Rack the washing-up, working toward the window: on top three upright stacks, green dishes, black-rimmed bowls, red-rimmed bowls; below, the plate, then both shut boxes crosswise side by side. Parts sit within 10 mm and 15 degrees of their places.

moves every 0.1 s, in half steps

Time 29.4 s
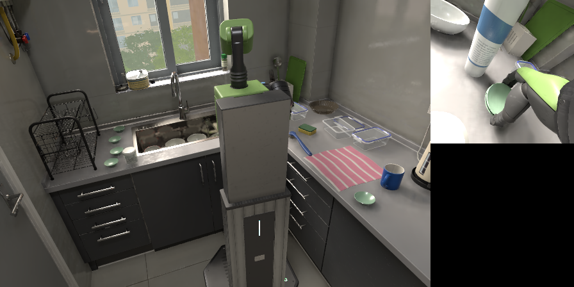C530 R586708684500600501540499591072t515505625i524593626m506590626r490542557e574657587

R498452496500504500500r500501499
R496436492498506500500
R491428476498506500500
R483432455500508500500
R476446433500508500500
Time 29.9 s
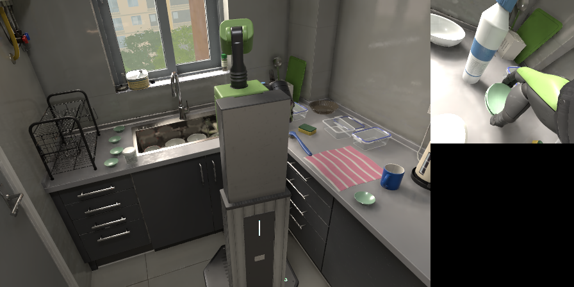C530 R584692679500600501545500589072t515505625i524593626m506590626r490543556e577659584

R471456419500506500500
R469466409498504500500
R467472405498504500500
R467476407
R469482411
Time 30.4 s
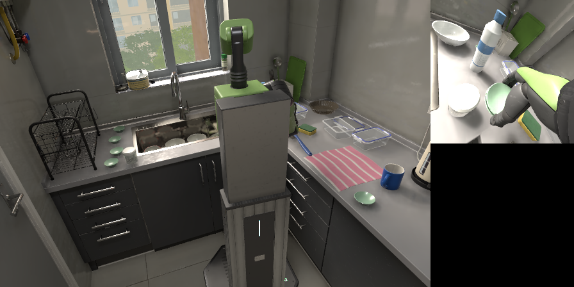C530 R576682655500600501549499587072t515505625i524593626m506590626r490543556e581670571

R474486425
R480490447
R487496470
R494500488
hold
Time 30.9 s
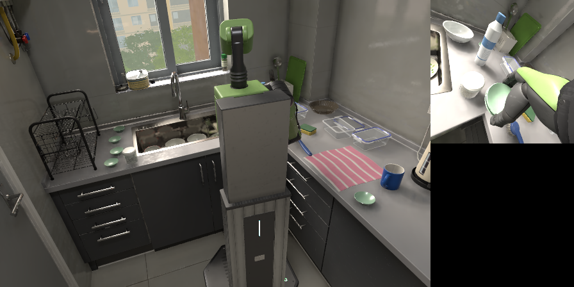C530 R572680643500600500549500587072t515505625i524593626m506590626r490543556e582674564

hold
hold
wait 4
R498498500 E493501
E473502
E442505
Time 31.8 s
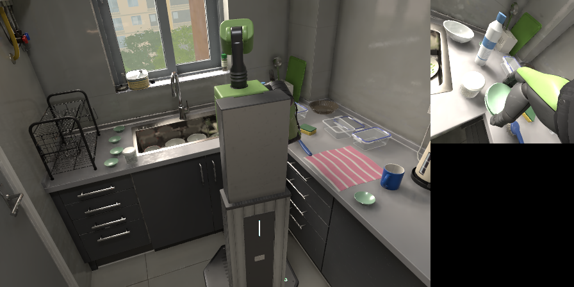C530 R572680643500600500548500587072t515505625i524593626m506590626r490543556e582674565

E409508
E379511
E359512
E350513
E353512
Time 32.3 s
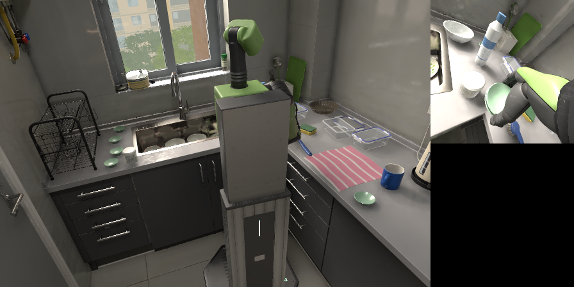C530 R572680643500600500548500587072t515505625i524593626m506590626r490543556e582674565

E367511
E391509
E425507
hold
hold
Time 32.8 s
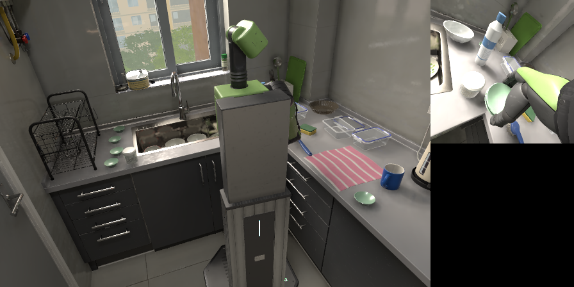C530 R572680643500600500548500587072t515505625i524593626m506590626r490543556e582674565

hold
hold
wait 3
E506499
E524498
E554495
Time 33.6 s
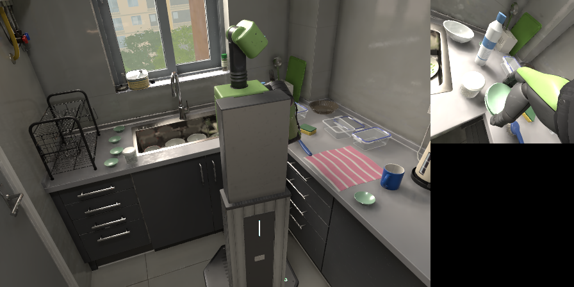C530 R572680643500600500548500587072t515505625i524593626m506590626r490543556e582674565

E587493
E617490
E639488
E650487
E649487
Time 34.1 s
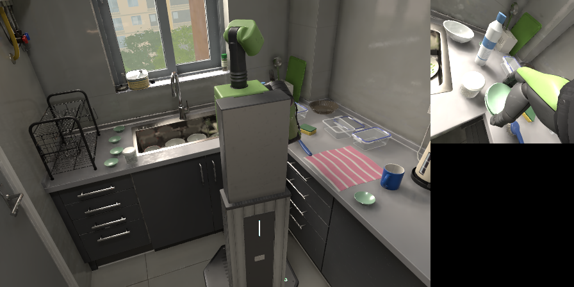C530 R572680643500600500548500587072t515505625i524593626m506590626r490543556e582674565

E636488
E613490
E582493
hold
hold
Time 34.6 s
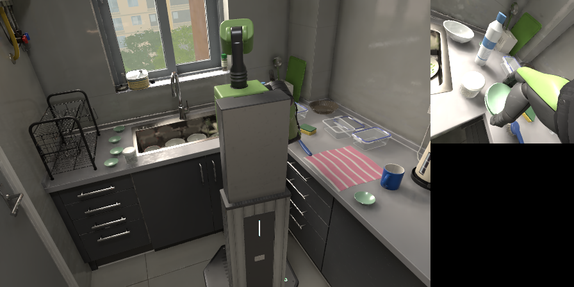C530 R572680643500600500548500587072t515505625i524593626m506590626r490543556e582674565

hold
hold
hold
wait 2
B499500502
B497500511
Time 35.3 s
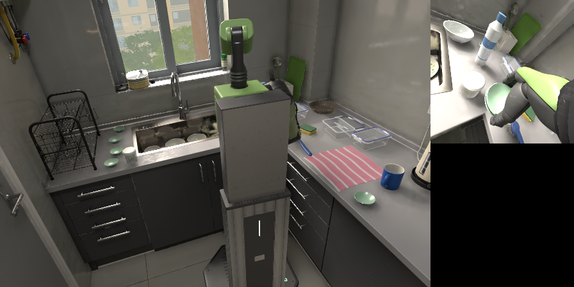C530 R571680643500600500548500588072t515505625i524593626m506590626r490543556e582674564

Rt500522498m500489498 B493500526
R498498500500498500500 B488500542
R496498500 B484499555
B481499565
R498498498 B479499570
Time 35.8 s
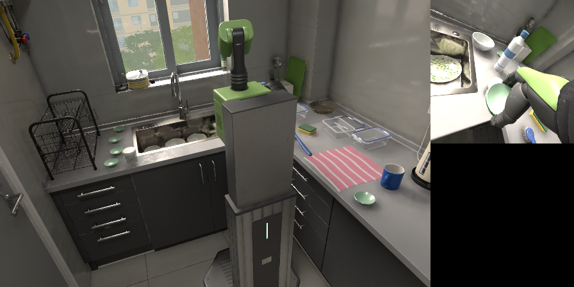C530 R548680643500600500533500594072t515505624i524592626m506590625r490543556e572674567

B479499571
B480499570
B481499563
B484499553
B488499541
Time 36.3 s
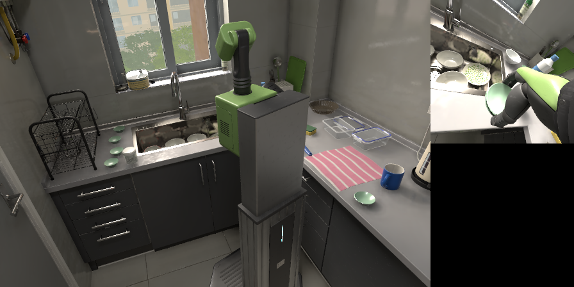C530 R516680636500600500509500600072t515505624i524592626m506590625r490543556e556674568

B493500525
R501500503 B498500510
Rt502522499i498488500 B506500508
B516500517
B528501531
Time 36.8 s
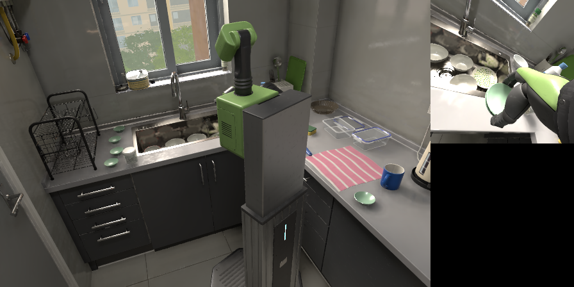C530 R505680635500600500502500600071t515504624i524592626m506590625r490543556e550674571

R492502503500500500500 B538501544
B547502554
B554503562
R497500501 B560504570
B564504573
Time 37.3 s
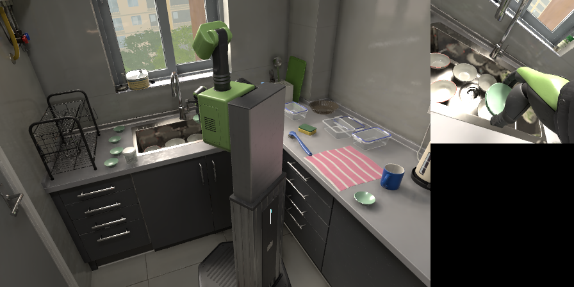C530 R455680646499600500482500598071t515504624i523592625m506590625r490543556e512674592

B567504576
B567505576
B566505577
B563504571
B558504564
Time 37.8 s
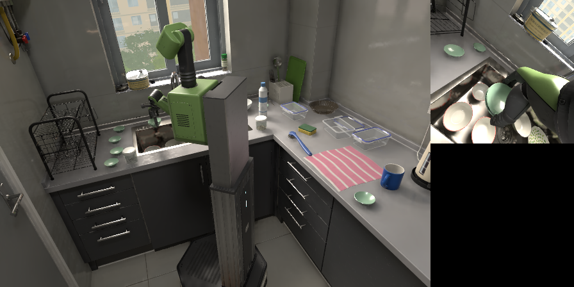C530 R384681644500600500455500589071t515504624i523592625m506590625r490543556e455674608

B551503557
B542502547
R505496497 B532502536
B522501526
B512501512
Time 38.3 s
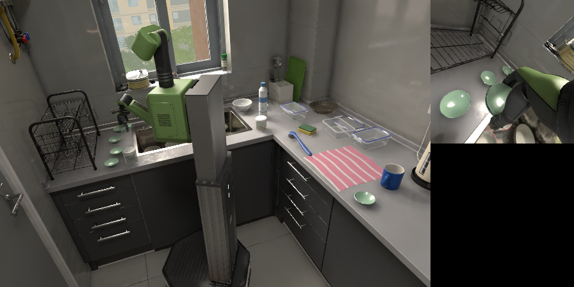C530 R344681633500600500441500580071t515504624i523592625m506590625r490543556e421674609

R507496501
hold
hold
hold
hold
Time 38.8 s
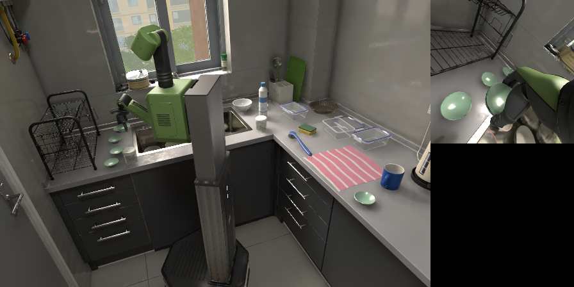C530 R344680633500600500441500580071t515504624i523592625m506590625r490543556e420674610

hold
hold
R500498500
R490500507
R478504515
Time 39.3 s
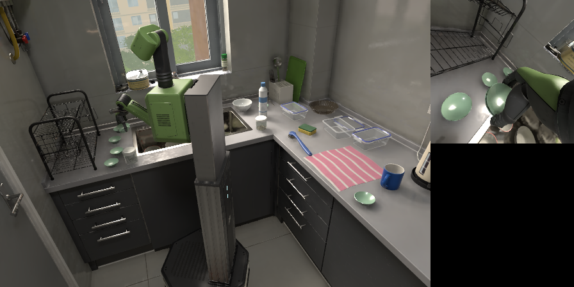C530 R343680633500600500440500580071t515504624i523592625m506590625r490543556e419674610

R462510527
R448516539498500501500
R438522546
R431526551498500501500
R431530554498498501500
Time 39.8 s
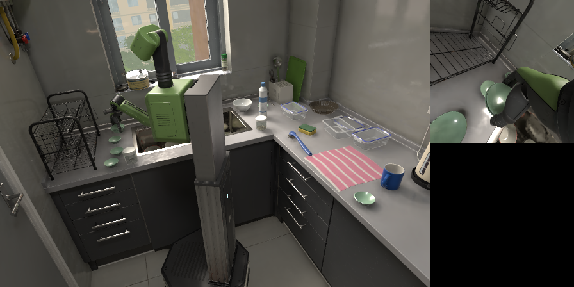C530 R329686644500600498440501580071t515504624i523592625m506590625r490543556e409669610

R434536552
R446542544499496503500
R458544534t500522499i499489501
R473538522499498503500
R486530511
